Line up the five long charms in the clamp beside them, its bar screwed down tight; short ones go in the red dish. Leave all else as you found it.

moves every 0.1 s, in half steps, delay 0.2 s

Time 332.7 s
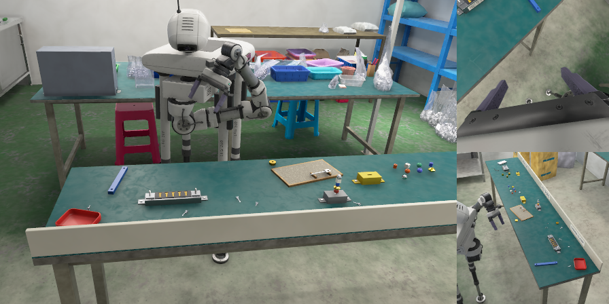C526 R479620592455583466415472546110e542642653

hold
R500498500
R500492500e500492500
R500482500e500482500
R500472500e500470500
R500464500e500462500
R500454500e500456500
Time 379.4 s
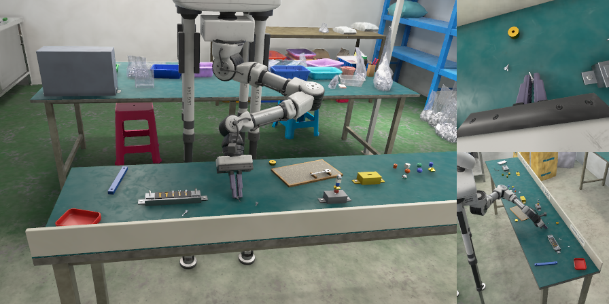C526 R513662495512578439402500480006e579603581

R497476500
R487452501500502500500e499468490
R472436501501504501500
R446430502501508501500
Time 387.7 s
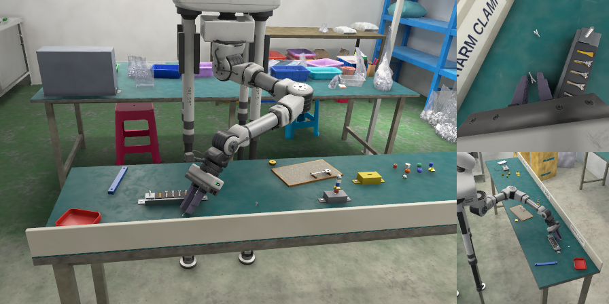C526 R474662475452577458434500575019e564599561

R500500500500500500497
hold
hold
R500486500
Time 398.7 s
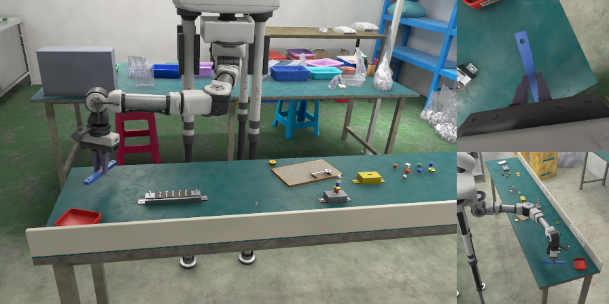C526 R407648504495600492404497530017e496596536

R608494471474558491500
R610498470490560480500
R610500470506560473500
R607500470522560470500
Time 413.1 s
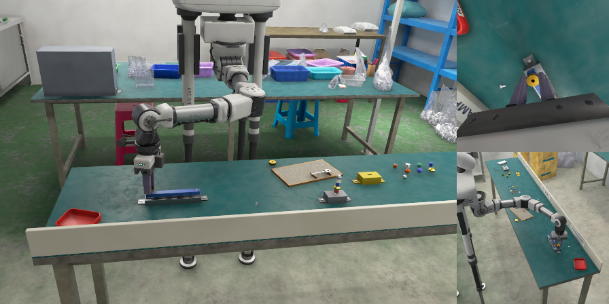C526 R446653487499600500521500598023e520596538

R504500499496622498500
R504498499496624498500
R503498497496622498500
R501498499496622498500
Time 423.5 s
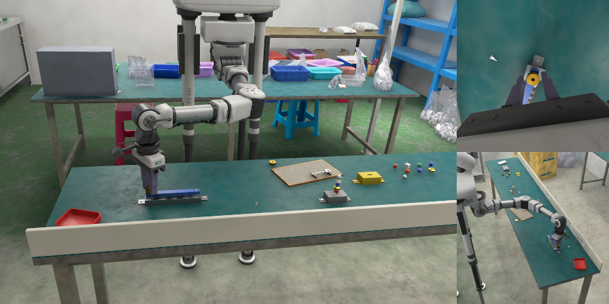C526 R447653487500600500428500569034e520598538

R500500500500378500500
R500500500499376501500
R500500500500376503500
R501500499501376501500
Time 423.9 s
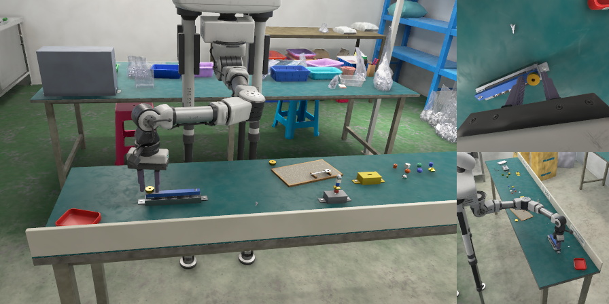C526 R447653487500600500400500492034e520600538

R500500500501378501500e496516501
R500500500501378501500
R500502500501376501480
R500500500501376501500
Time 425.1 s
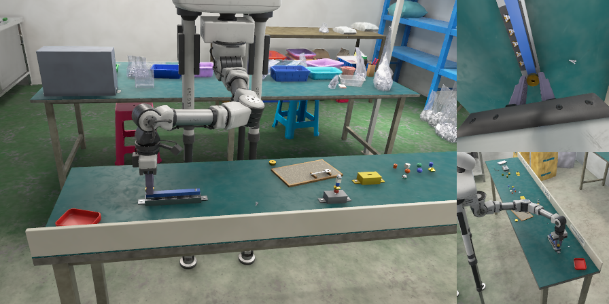C526 R447653486500600500504500400024e519604538

R499500501499624499500
R500500503497624497500
R500500503497624497500
R500500503499624499500
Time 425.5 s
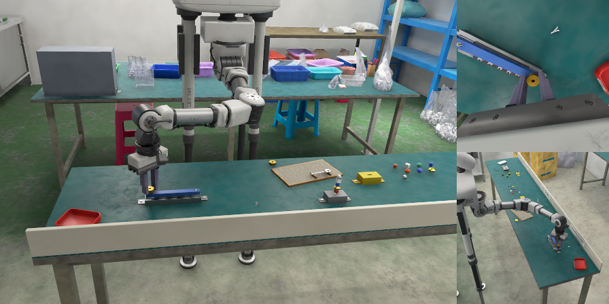C526 R447653486500600500428500431024e519602538

R500500503500624497500
R503500503500624497500e500498500
R503500503497624497500
R503500503497622497500
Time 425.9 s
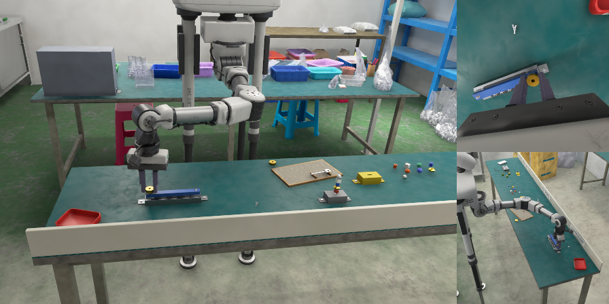C526 R447653486499600500400499509024e520599538

R503500503497622497500
R503500503498624494500
R504500502496624496500
R504500502496624496500
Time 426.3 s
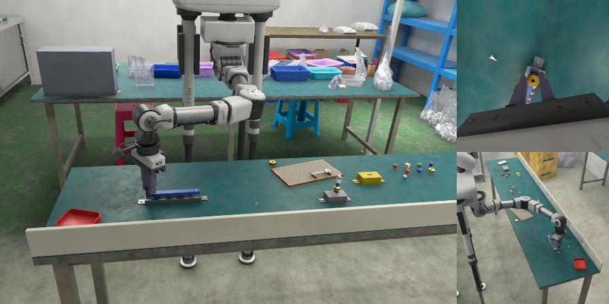C526 R446653486498600500441499581024e520599538

R504500502497624497500
R506500500496624498500
R504500499496622498500e503500500
R504500499496622498500
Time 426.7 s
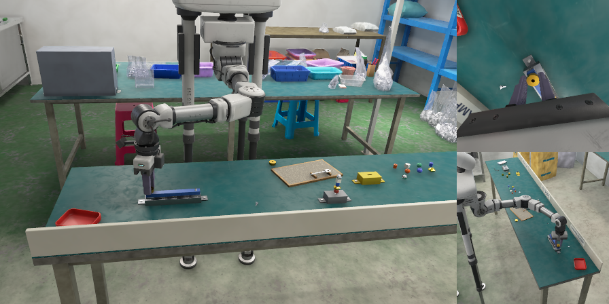C526 R446653487499600501522499597024e520596538

R504500499496622498500
R504500499496624498500
R503500497496624498500
R503500497497624500500
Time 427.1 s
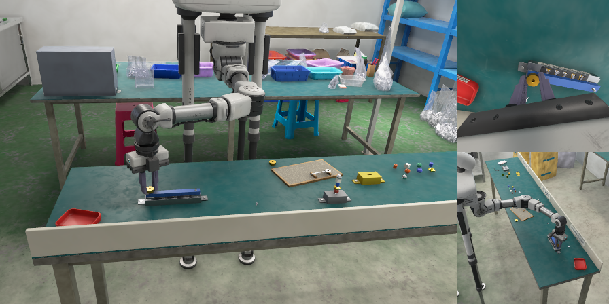C526 R446653487500600501588500548024e520596538

R503500497497622500500
R503500497497622500500
R500500497496616498500
R500500497496576498500
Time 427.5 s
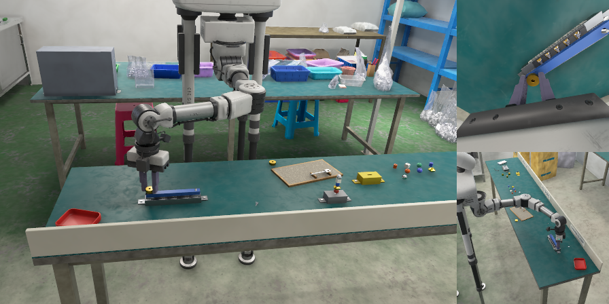C526 R447653487500600501594500465024e520594538

R500500497497532500500
Re500508500
hold
hold
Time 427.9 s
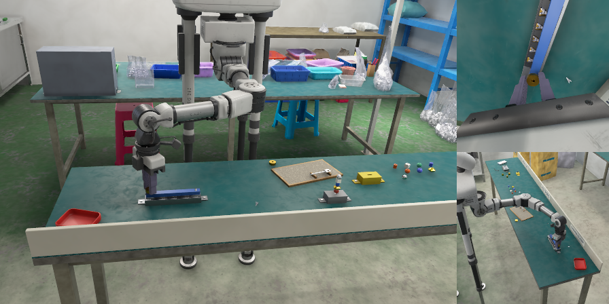C526 R447653487500600501562501421024e520593538

hold
R499500499497500500510
hold
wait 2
R500500500
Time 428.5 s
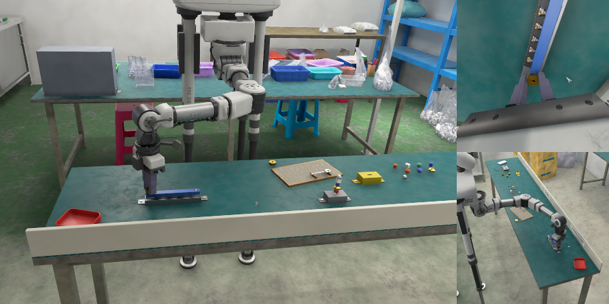C526 R447653487500600501561501421024e520594538

hold
R500500500500474500500
R500500500500428500500
R500500500500392500500
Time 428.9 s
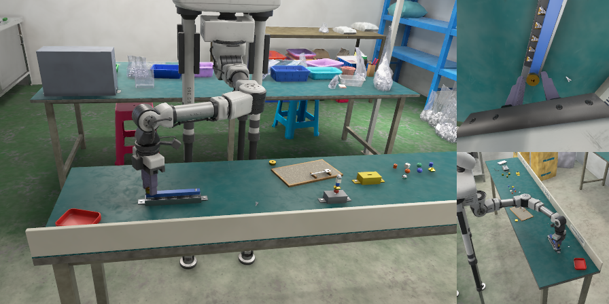C526 R447653487500600500561500421034e521594538

R500500500501380501500
R500500500501378501500
R500500500501376501500
R500500500501376501500
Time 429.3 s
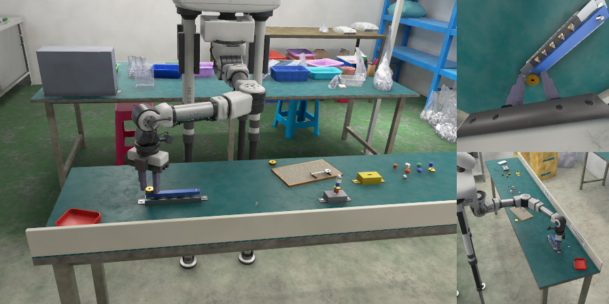C526 R447653486500600499596500471034e520594538

R500500500500376503500e504510502
R500500500500376503500
R500500500501376501500
R500498500501376501500
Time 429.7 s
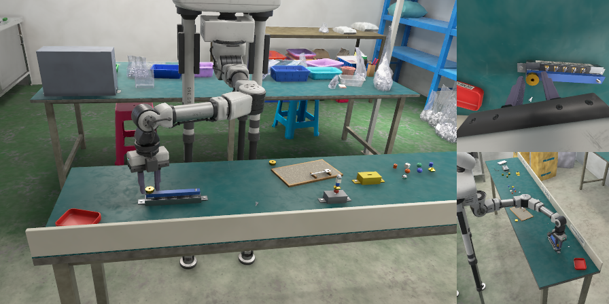C526 R447653486500600500584500553034e520595538

R500500500501378501500
R500500500501378501500e501510501
R500500500501376501500
R500502500500376500500
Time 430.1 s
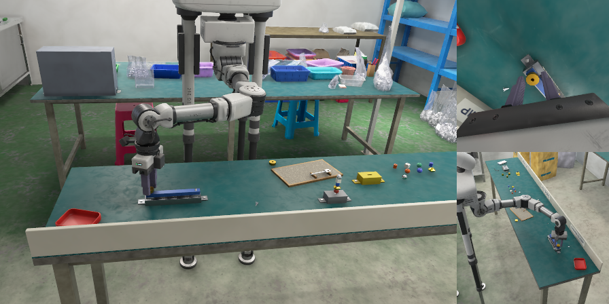C526 R447653487500600500515500599034e520596538

R500500500500376500500
R500500500500376503500e501514501
R500500500500376503500
R500502500501376501500
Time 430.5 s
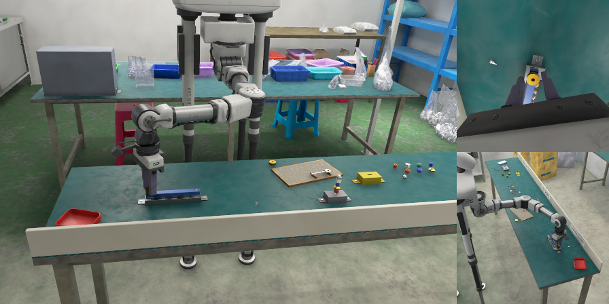C526 R447653486500600500435500576034e520598538

R500500500501378501500
R500500500501378501500
R500500500500376500500e500512503
R500500500500376500500
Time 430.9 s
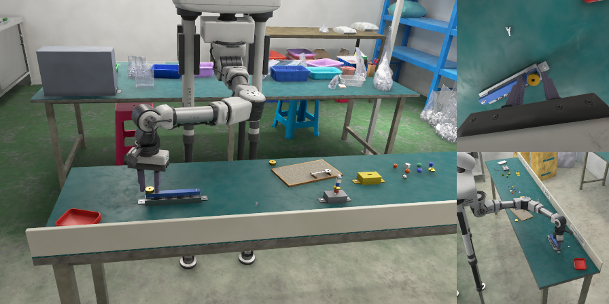C526 R447653486500600500400500501034e520600538

R500500500501376501500
R500500500501376501500
R500500500501376501500
R500500500500378500480e497518503
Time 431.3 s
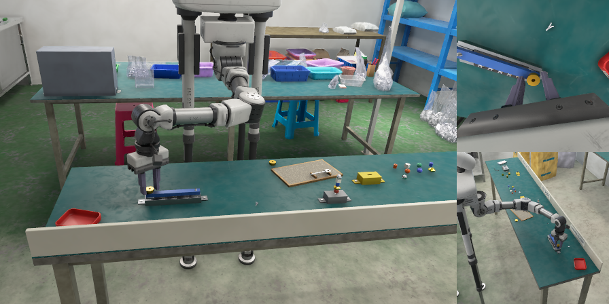C526 R447653486500600500433500426034e520602538

R500500500501378501500
R500500500501402501500
R500500500500446500500
R499500501499510499500
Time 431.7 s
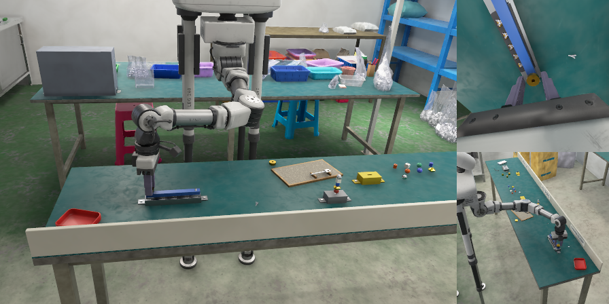C526 R447653487500600500512500401034e519605538

R500500500499570499500
R500500500499608499500
R500500500499622499500
R500500500497624497500
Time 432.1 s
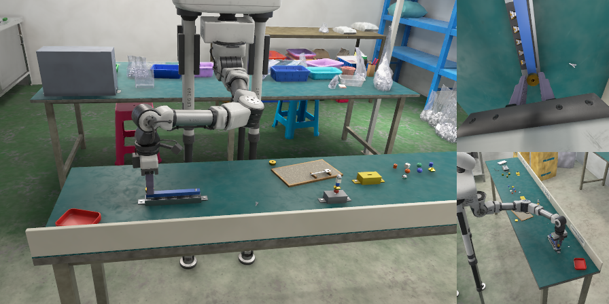C526 R447653486500600500515500401024e519605538

R500500500497624497500
R501500501496624498500
R501500501497626500500e506494500
R501500501499626499500
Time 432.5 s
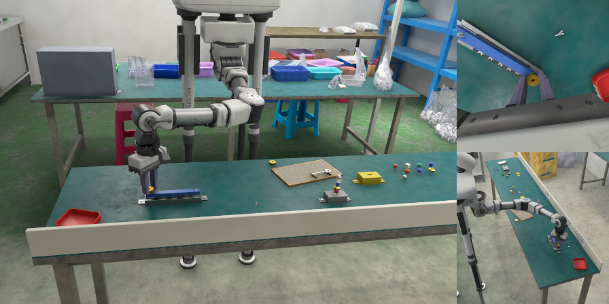C526 R447653486500600500436500423024e519602538

R500500503499624499500
R501500501499624499500
R501500501499624499500
R503500503499624499500
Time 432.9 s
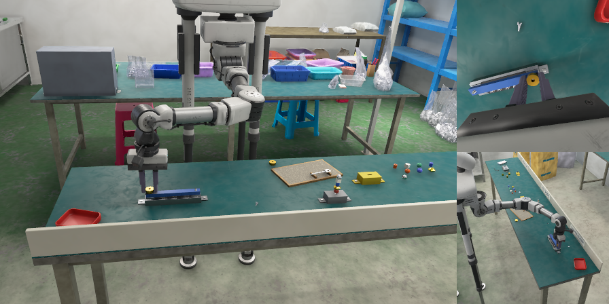C526 R447653486500600500400500498024e519600538

R503500503499624499500e501494499
R503500503497624497500
R504500502497624497500
R504500502497624497500
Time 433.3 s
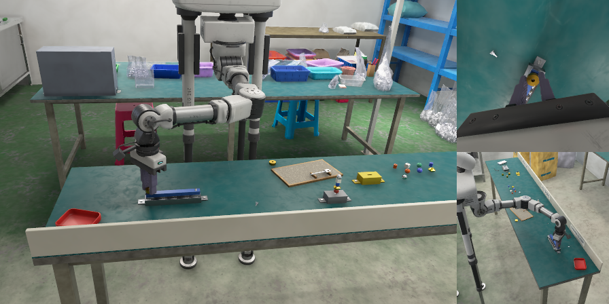C526 R446653486499600500433499575024e520598538

R504500502496624496500
R503500500496624496500e500496500
R503500500496624496500
R504500499496624498500
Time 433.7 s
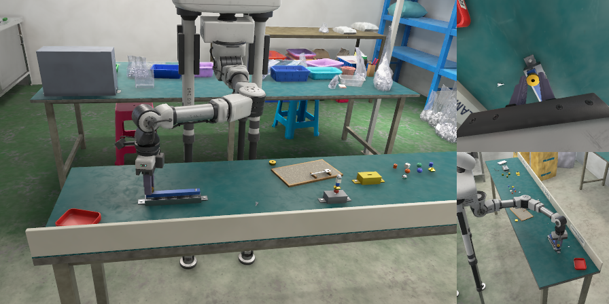C526 R446653487499600501513499599024e520596538

R504500499496624498500
R504500499496624498500
R503500497496624498500
R501500499497600500500
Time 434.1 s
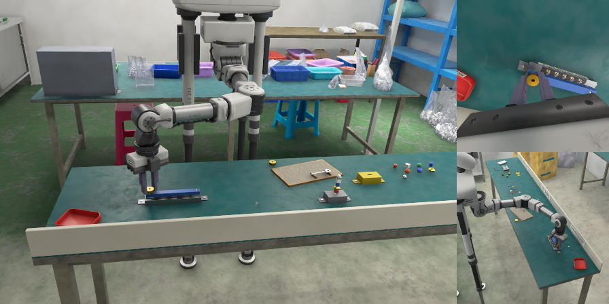C526 R446653487500600501583500555024e520595538

R501500499497554500500
hold
hold
hold
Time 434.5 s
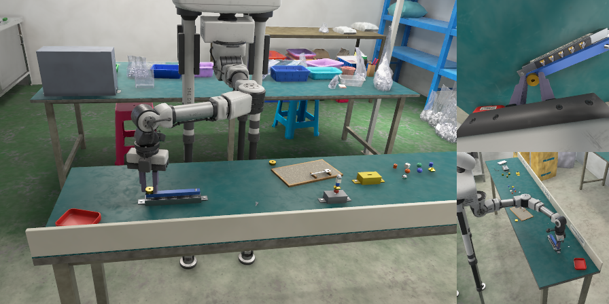C526 R447654487500600501600500492024e520594538

R501500499497544500500
R501500499497580500500e503504500
R501500499499568499500
hold
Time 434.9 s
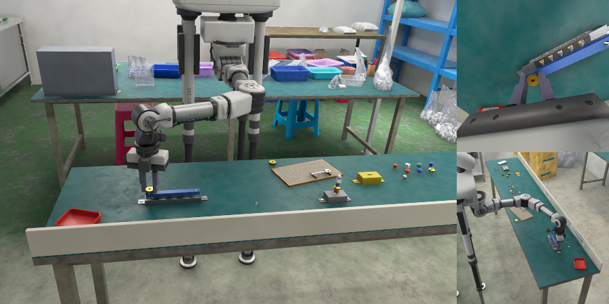C526 R447654487500600500599500483024e520594538

hold
hold
R501500499500500500510
hold
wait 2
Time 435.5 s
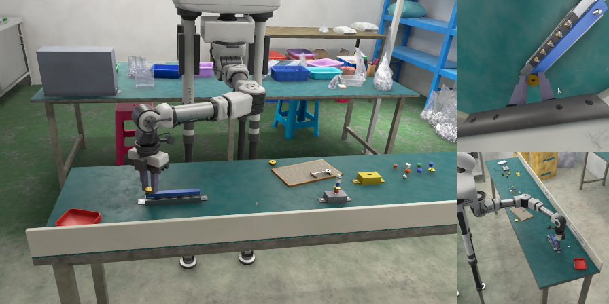C526 R447654487500600500589500454024e520594538

hold
hold
R499500501500474500500
R499500501500430500500
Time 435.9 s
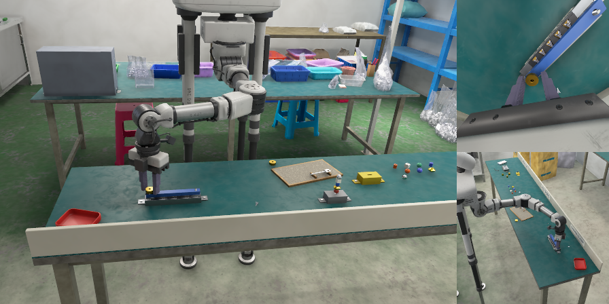C526 R447654486500600500589500454034e521594538

R500500500500394500500
R500500500500380503500
R500500500500376503500
R500500500501376501500
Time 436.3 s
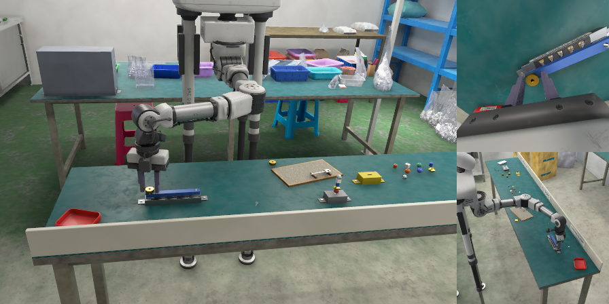C526 R447654487500600500600500504034e520594538

R500500500501378501500e497512500
R500500500501378501500
R500502500500376503500
R500500500501376501500
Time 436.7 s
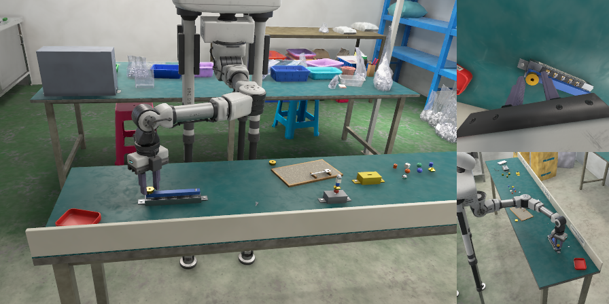C526 R447653487500600500563500577034e520595538

R500500500501376501500
R500500500501378501500
R500500500500378500500e499512501
R500500500500378500500
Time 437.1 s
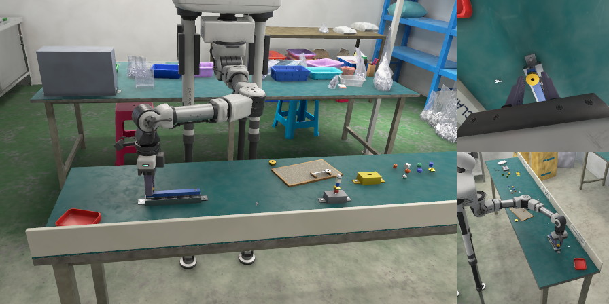C526 R447654487500600500483500599034e520597538

R499500501500376503500
R500500500500376503500
R500500500501376501500
R500500500501378501500
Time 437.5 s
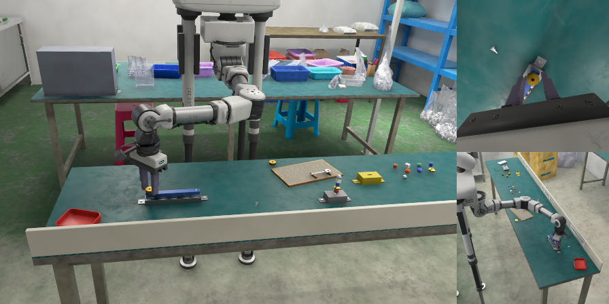C526 R447654487500600499415500552034e520599538

R500500500501378501500
R500500500501376501500e499514501
R500500500501376501500
R500502500500378500500
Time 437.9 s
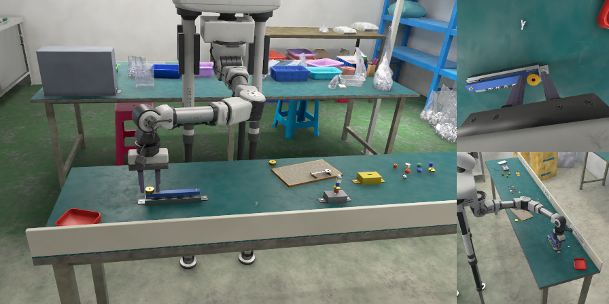C526 R447653487500600500404500471034e520600538

R501500499500378500500
R500500500501378501500
R500500500501376501481e497518503
R500500500501376501500
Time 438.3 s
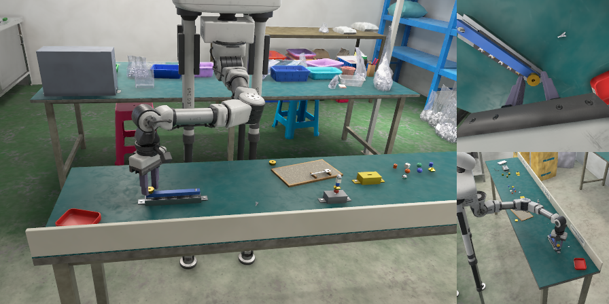C526 R447654486500600500459500409034e520602538

R500500500500402500500
R500500500500448500500
R499500501500510500500
R499500499500570500500
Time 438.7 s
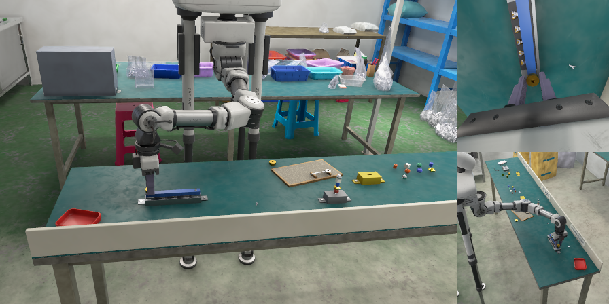C526 R447654487500600500531500405024e519605539

R500500500499608499500
R500500500499622499500
R500500500499624499500
R499500501499626499500
